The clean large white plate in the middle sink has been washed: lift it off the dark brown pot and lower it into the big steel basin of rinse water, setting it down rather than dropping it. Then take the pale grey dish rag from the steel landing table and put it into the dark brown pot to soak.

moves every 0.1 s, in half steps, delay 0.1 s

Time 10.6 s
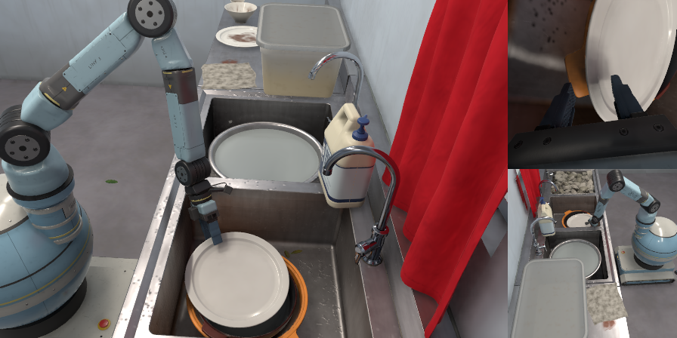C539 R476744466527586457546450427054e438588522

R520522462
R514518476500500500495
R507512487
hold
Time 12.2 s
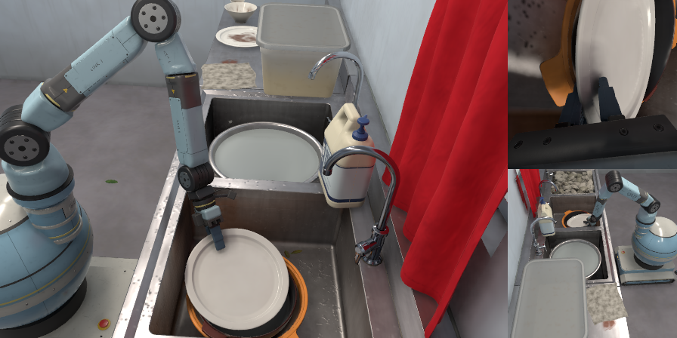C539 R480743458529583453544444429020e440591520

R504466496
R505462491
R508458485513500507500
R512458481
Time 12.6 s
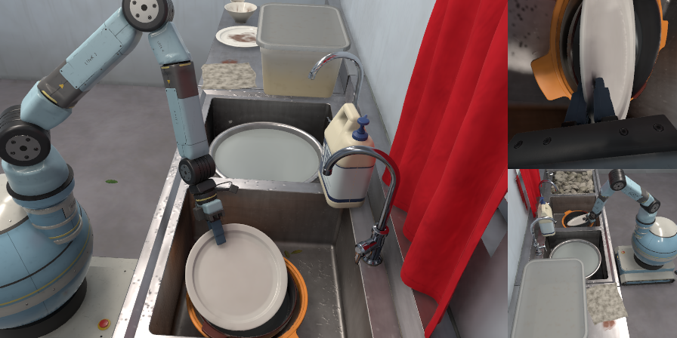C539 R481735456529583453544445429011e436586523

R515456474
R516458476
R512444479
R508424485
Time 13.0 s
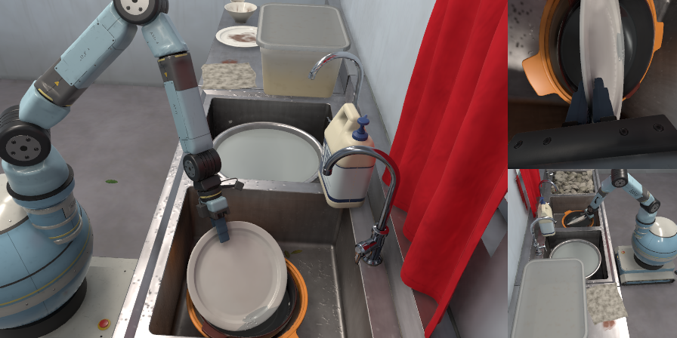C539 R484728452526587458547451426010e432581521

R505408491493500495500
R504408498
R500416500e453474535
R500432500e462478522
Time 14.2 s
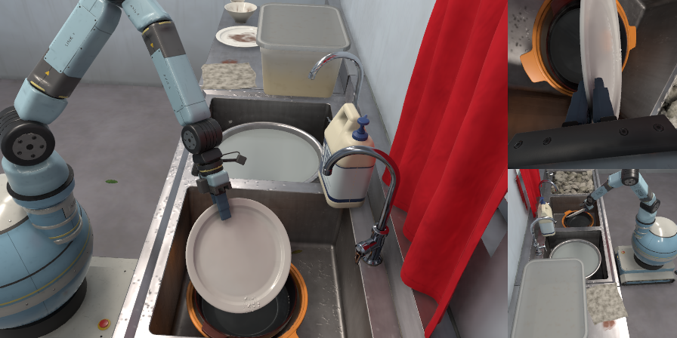C539 R486701451526587458547451427010e417572533

R502396520496488496500
R505384524495486494500
R507382531495484494500
R507386546496480496500
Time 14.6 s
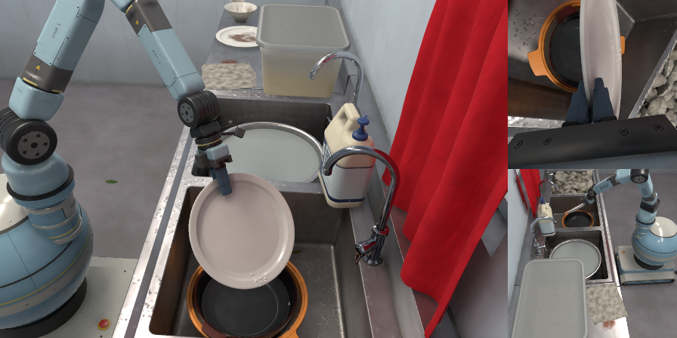C539 R486682455530587461553451431010e404565538

R509398565496476496500
R509418584498472496500
R508434600498468496500
R508456612496466496500
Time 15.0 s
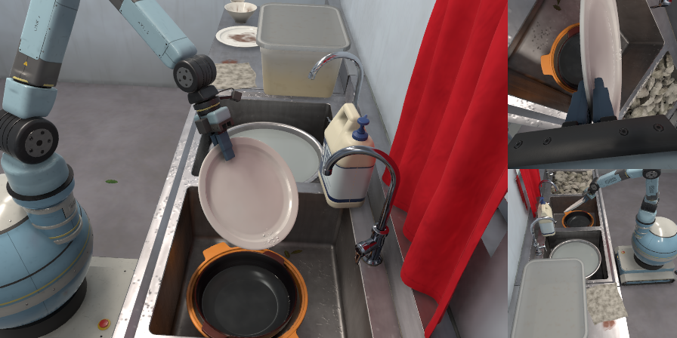C539 R488663470536587467565451442010e386558540

R508472616496466496500
R509484620498466496500
R511488620498466496500
R513490619498468496500
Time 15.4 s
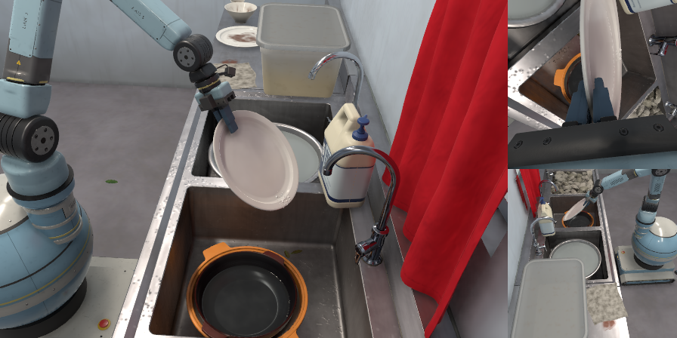C539 R490659494544587477577451460010e373554540

R517492619498468496500
R519494619498468496500
R523494618498468496500
R527496618497470494500
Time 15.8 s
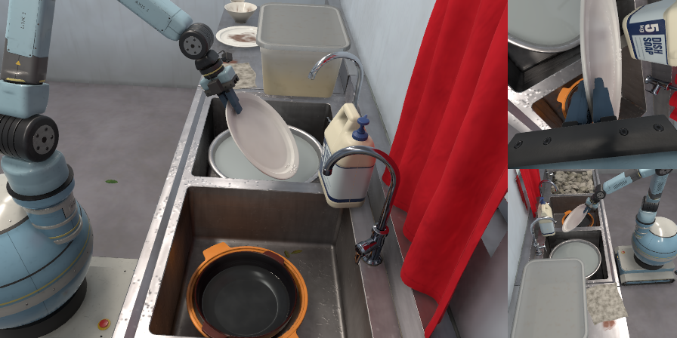C539 R493659519547587488585451480010e369552540

R530496615499470494500
R532502617500470496500
R534508613498470496500
R532524609497472494500
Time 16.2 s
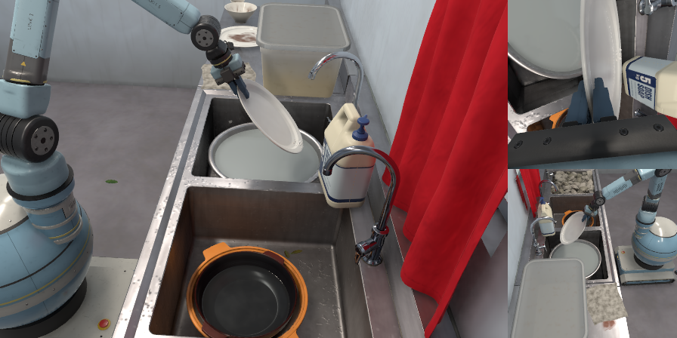C539 R499660544549587499587451500010e373554542

R527542600499474494500
R518564575500482496500
R511580549500488496500
R505572528500494496500
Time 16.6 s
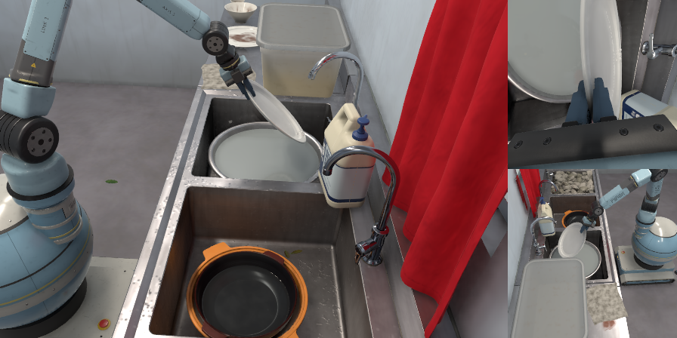C539 R504672562548587507586451515010e382559546

R503550514
R501522506500500496500
hold
hold
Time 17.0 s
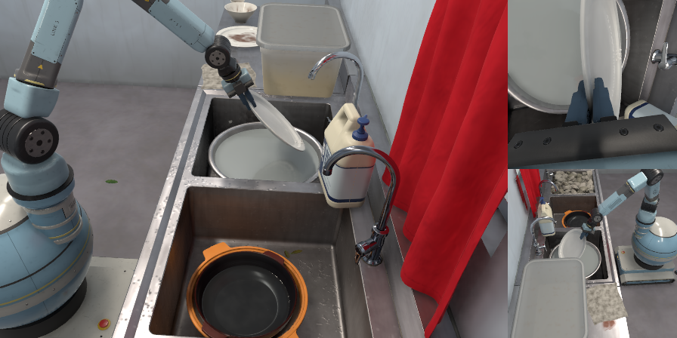C539 R505682565548588508586452517010e388563550

R498492500503500494500
hold
R498492498503500494500
hold
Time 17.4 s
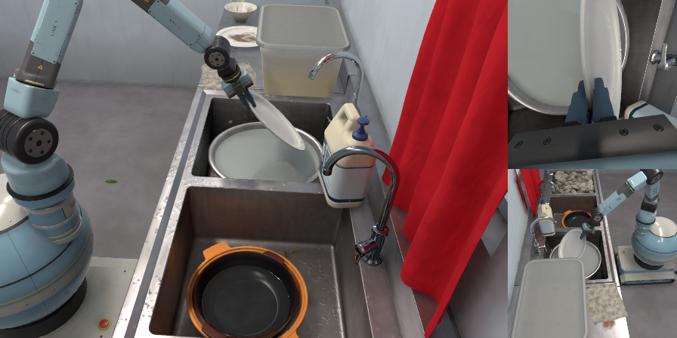C539 R505682566548587509585451517010e389563548

R500490500
R500504502502500496504
R498528502
R496558500
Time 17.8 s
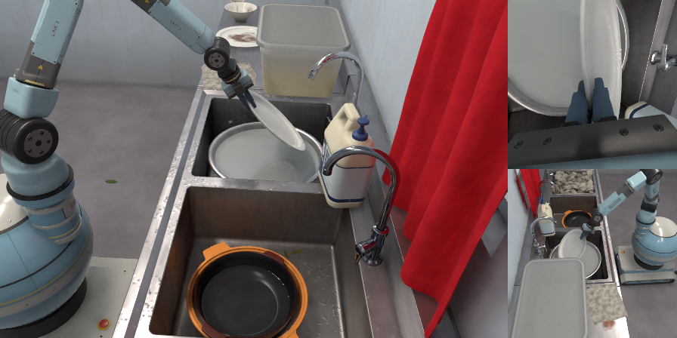C539 R505684566549587510585450517010e390563548

R496582502
R496598504
R496602502500500498500
R496598504
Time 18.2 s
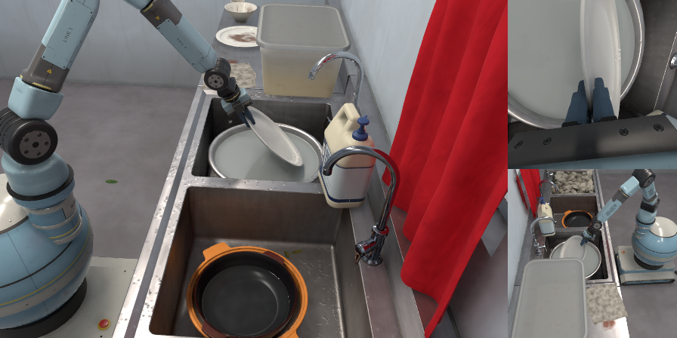C539 R505703566549587510585450517010e400568548

R496594504500500498500
R498588502500500500500
R500580502
R496568500500502504500
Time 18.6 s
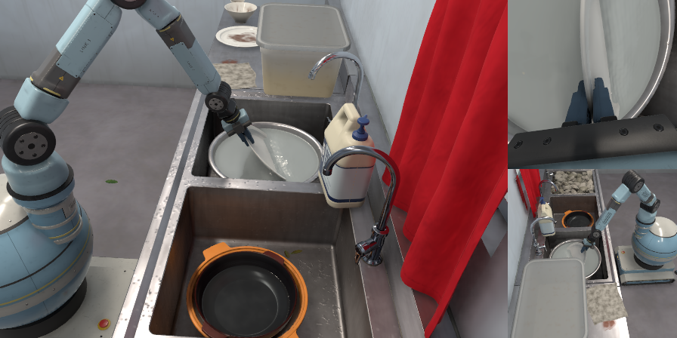C539 R505723567548587509586451517010e415578546

R488560497497502508500
R476554497497500514500
R470550497497498514500
R465554492496500519500
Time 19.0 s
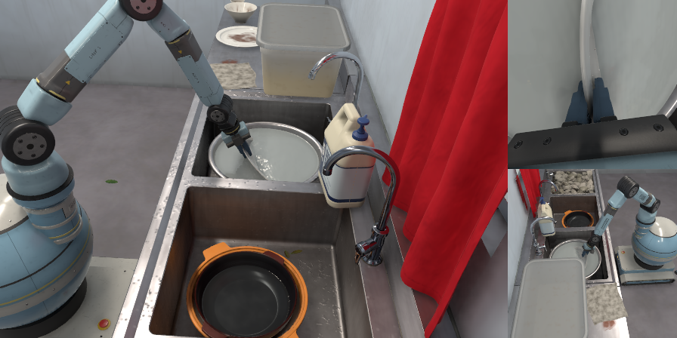C539 R502736567542590508589457517011e423586548

R461556492494500521504
R461560490495500525504
R463566488493498531504
R467568489493498533504
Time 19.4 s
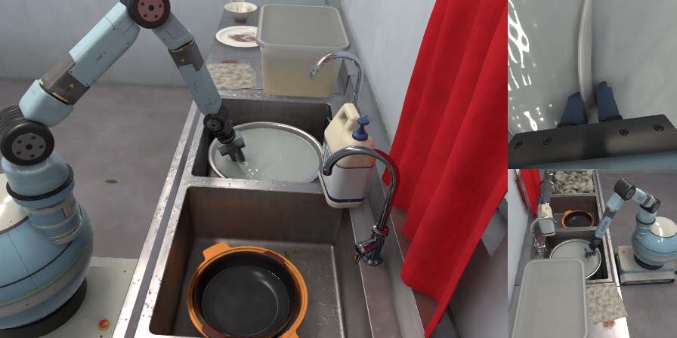C539 R495746566537593507591463517020e428590547

R469568491492500535504
R473564493491500533504
R477560496493500533504
R483558494494500535504
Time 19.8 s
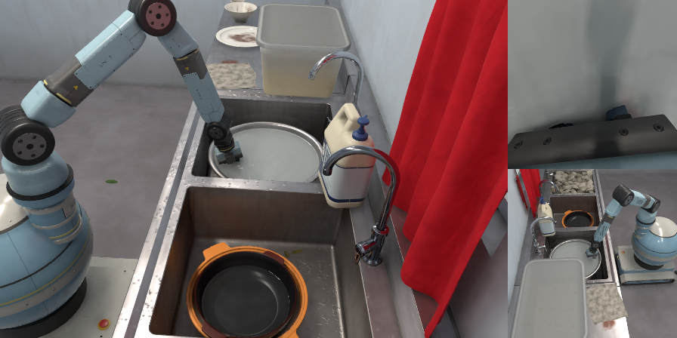C539 R491756565526596505595473518031e431598553

R488554497493500531504
R492546497495500527504
R498540498496500521504
R502530502499498508504
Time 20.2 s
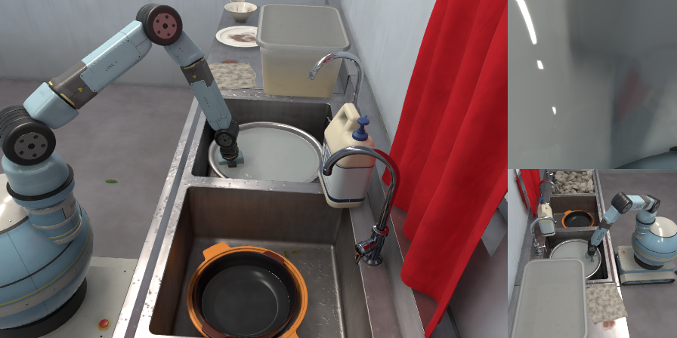C539 R489768564508600502598491519030e433609559

R502522500
R504516500500500500504
R502510502500500498504
R500498500500500500504
